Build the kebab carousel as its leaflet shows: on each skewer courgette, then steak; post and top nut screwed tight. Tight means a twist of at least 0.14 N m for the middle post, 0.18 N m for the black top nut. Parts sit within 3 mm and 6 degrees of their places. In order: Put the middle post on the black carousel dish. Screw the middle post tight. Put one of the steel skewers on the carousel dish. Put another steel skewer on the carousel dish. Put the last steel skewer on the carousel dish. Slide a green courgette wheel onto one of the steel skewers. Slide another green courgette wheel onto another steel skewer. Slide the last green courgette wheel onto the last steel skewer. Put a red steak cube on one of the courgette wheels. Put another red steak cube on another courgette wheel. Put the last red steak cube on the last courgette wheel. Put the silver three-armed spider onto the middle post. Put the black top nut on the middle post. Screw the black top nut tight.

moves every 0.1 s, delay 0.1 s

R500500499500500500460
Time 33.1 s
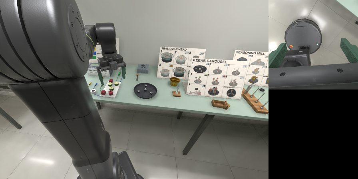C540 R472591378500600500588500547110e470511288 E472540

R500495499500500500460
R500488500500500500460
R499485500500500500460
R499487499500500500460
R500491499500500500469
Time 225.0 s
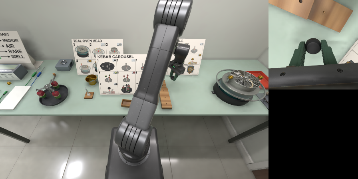C550 R568654405500600500453500588031e525530350 E500550

R459473473
R459473474
R459474474
R459474473
R458475473
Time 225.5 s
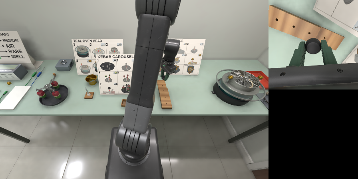C550 R546639391500600501452500588031e510516331 E500550

R457476475
R455479477
R453482479
R451484481
R449488483
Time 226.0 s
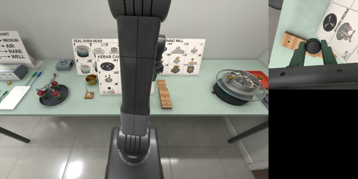C550 R522628379501600501453500588031e500510309 E500550

R448491485
R447494487
R446497490499499501500
R445498491
R445499492
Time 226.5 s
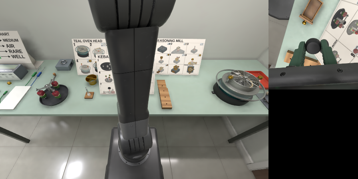C550 R493625372501600500452500588031e496509300 E500550

R445500492
R445500492
R445500492
R445500492
R445500492
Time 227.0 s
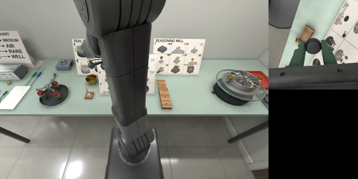C550 R464625367501600500452500588031e491509301 E500550

R445500492
R445500493
R445500495
R445502497500499501500
R445503500
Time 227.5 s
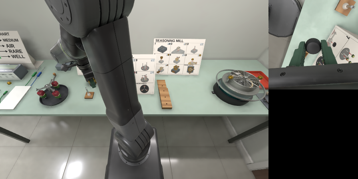C550 R435625364501600500452500588031e479511307 E500550

R445504503
R445505506
R446506509
R447507511
R448508514
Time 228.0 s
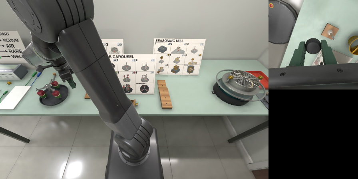C550 R405628367501600500451500587031e459519315 E500550

R449509515
R450509516
R450508516
R450508516
R450509516
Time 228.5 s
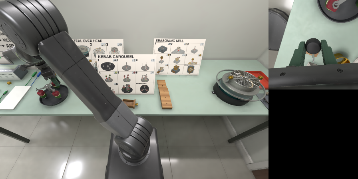C550 R377632375501600500451501587031e438533324 E500550

R450509516
R451509516500499501500
R453510515
R458511513
R473514509
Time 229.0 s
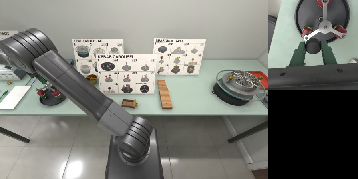C550 R350638384500600499450501587031e419556331 E500550

R488516504
R497510501
hold
hold
hold
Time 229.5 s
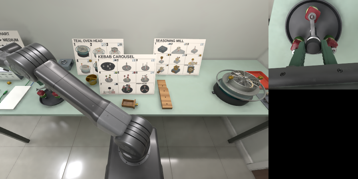C550 R344643386500600500450500587031e416562332 E500550

hold
R502499499
R503499499
R503499499
hold
R502499499
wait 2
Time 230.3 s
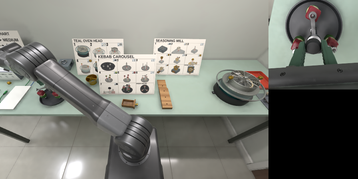C550 R345643386500600500450500587031e417561332 E500550

R503503501
R506508502
R507510503
R506508502
R505505501
R502500500501500500500
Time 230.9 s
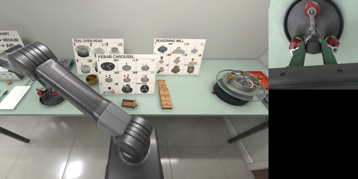C550 R347648388500600500450500587031e417561333 E500550

R501498499
R501499498
hold
R501501499
R501503499
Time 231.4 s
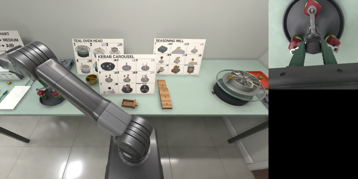C550 R347648388500600500450500587031e417561333 E500550

R501504499
R501504499
R501504499
R501505499
hold
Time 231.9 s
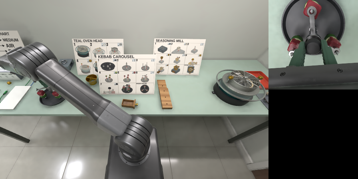C550 R347651388500600500450500587031e417562333 E500550

hold
R502501499499521500500
R502501499499543500500
R502501499500551500500
R502501499500551499500
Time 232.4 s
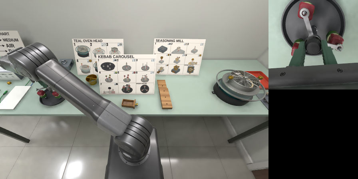C550 R347651388500600500489500599031e417562334 E500550

R502501499499551500500
R502501498499551500500
R502501498500551500500
R502501498499552500500
R502501498499552500500
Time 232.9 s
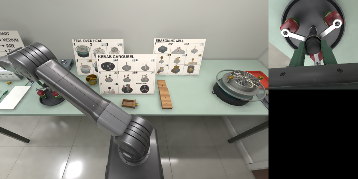C550 R347651388500600501575500567031e417562334 E500550

R502501498499551500500
R502501498499551500500
R502501498499551500500
R502501498499551500500
R502501498500552500500
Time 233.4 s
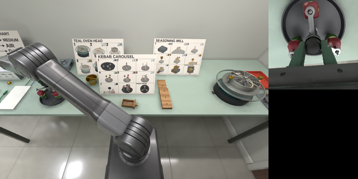C550 R347651388500600500597500477031e417562334 E500550

R502501498500552500500
R501501498499551500500
R501501498500551500500
R501501499500551500500
R501501499500551500500
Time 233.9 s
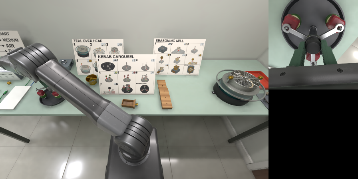C550 R347651388500600500537500407031e416562334 E500550

R502502499500548500514
R501502498500531500509
hold
hold
R501499500500497500500
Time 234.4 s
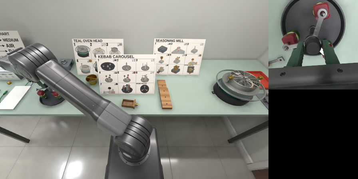C550 R347652388500600500482500402045e416563334 E500550

R502498500500478501500
R502498499500457501500
R501498499500448500500
R500498499500447500500
R501499499500447500500
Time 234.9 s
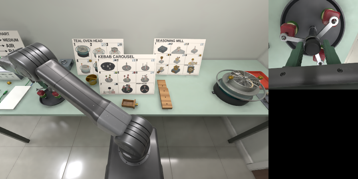C550 R347651388500600500544500410040e416562334 E500550

R502499499500447500500
R501499499500446500500
R501499499500446500500
R501499499500447500500
R501499500500447500500
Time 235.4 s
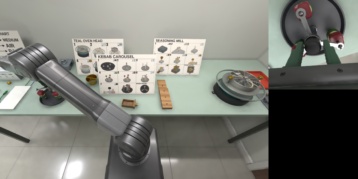C550 R347652388500600500599500490040e416562334 E500550

R501499500500447500500
R501499499500447500500
R501499499500446501500
R501499499500446501500
R502499499500447500500
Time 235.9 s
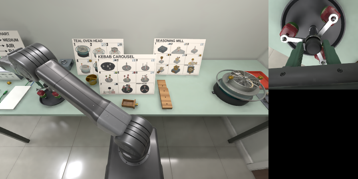C550 R347652388500600500561500579040e417562334 E500550

R501499499500447500500
R501499499500447500500
R501499499501446500500
R501499499501446500500
R501499499500447500500
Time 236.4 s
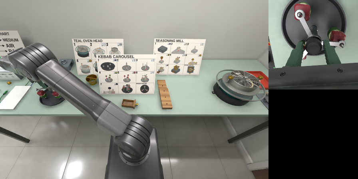C550 R347652388500600500465500594040e417562334 E500550

R501499500500447500500
R501499500500447500500
R501499499500447500500
R501499499500446501500
R501499499500446501500
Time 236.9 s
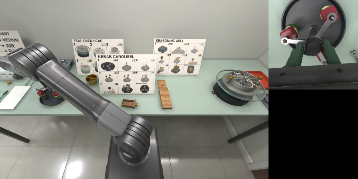C550 R347652388500600500402500521040e417562334 E500550

R501499499500447500500
R501499499500447500500
R501499499500450500500
R502499499500469500500
R501499499
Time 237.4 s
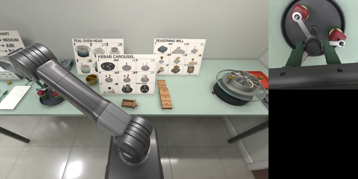C550 R347652388500600500426500432040e416562334 E500550

hold
R501499499500500501500
R501499499500500501487
hold
hold
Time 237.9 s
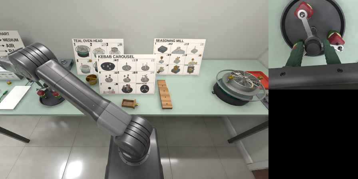C550 R347652388500600500429499430040e417562334 E500550

hold
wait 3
R501499499500500500494
hold
hold
R501499499500522500500
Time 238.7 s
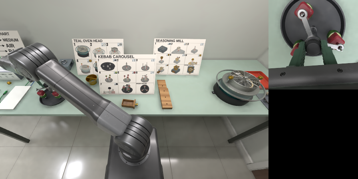C550 R347652388500600499429499430031e417562334 E500550

R501499499500545500500
R501499499500553499500
R501499499500553499500
R502499499500553500500
R502499499500553499500
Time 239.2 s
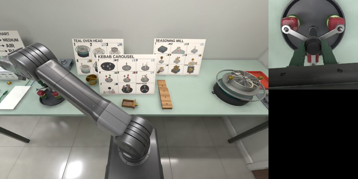C550 R347652388499600500401499516031e417562334 E500550

R502499499500554499500
R502499499500554499500
R502499499500553499500
R502499499500553500500
R502499499499554500500
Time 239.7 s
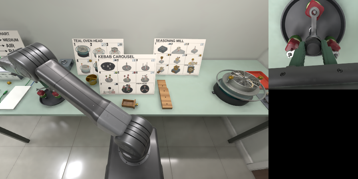C550 R347652388499600501461499592031e417562333 E500550

R502499499499554500500
R502499499499553500500
R502499498499553500500
R502499498499554500500
R502499498499554500500
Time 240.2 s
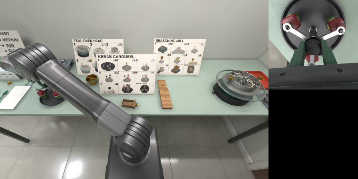C550 R347652388500600501558499582031e417562333 E500550

R502499498499553500500
R502499498499553500500
R502499498499554500500
R502499498499554500500
R502499498500553500500
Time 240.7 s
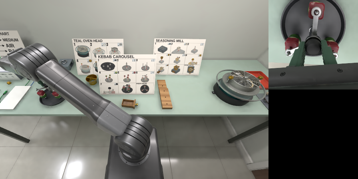C550 R347652388501600500600500494031e417563334 E500550

R502499498500553500500
R501499498500554501500
R501499498500554501500
R501499498500553500500
R501499498500553500500
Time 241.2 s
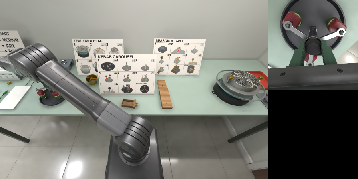C550 R347652388501600500548500412031e416563334 E500550

R501499498500553500500
R501499499500550500515
R501499499500531500509
R501499499500511500500
hold
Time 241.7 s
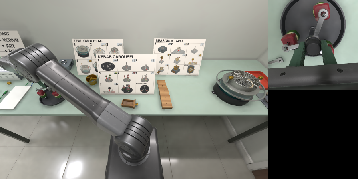C550 R347652388500600500482500402039e416563334 E500550

hold
hold
R501499499500496500500
R501499499500478500500
R501499499500458501500
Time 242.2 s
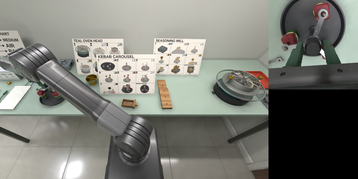C550 R347652388501600500496500400040e416563334 E500550

R501499499500448501500
R502499499501446500500
R501499499501447500500
R501499499500447500500
R501499500500446500500
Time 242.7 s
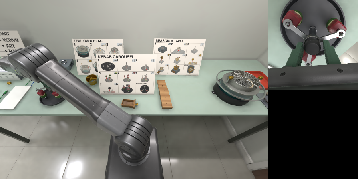C550 R347652388500600500582500443040e416562334 E500550

R501499500500446500500
R501499499500447500500
R501499499500447500500
R501499499500447500500
R501499499500447500500
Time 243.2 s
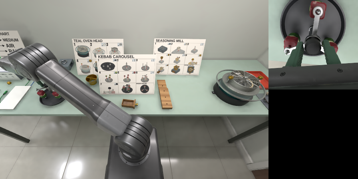C550 R347652388500600500592500539040e416562334 E500550

R501499499500447500500
R501498499500446500500
R501498499500446500500
R501499499500447500500
R501499500500447500500
